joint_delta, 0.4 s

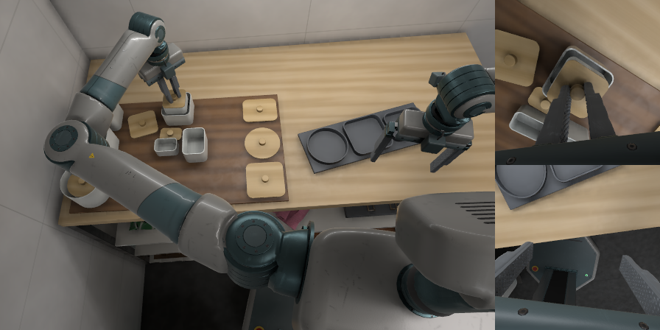R joints 99 24 -76 133 -72 97 -69, 382 -59 225, 0 0 -100, 0 -100 0, 128. L joints 78 76 -74 89 87 -95 67, 538 610 109, 0 0 -100, 82 -57 0, 21. Torso joints 696. Base. Camera -28 209 922, 42 13 -90, 22 -97 -4

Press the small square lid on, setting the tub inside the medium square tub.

R500500500501500500500500 L453500488500490560500494 B500500500
